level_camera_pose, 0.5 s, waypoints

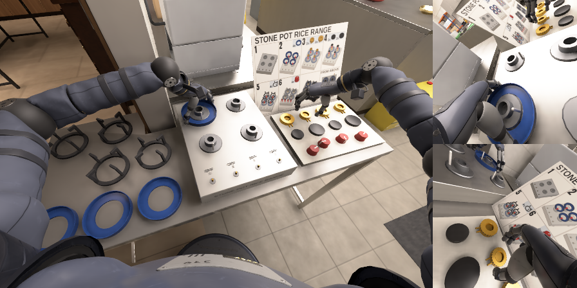R 366 472 504, 0 100 0, -85 0 53, 60, tips 15 10 124, 24 85 126, 6 85 125, -10 40 66, -21 39 60. L -65 445 466, -5 100 -4, -60 -6 -80, 96, tips 17 23 117, 21 -118 118, 5 -116 119, -13 -111 119, -28 -105 102. Base. Camera 527, 0 81 58, 100 0 0
R592618376500600500415500553060t500500500i500500500m500500500r500500500l500500500 L484611367495600496440494420096t500500500i500500500m500500500r500500500l500500500 B500500500

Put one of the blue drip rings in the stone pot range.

Rl501500501 L483615366494600493440491420096t501500500i500500501m500500501r500501500l500500499
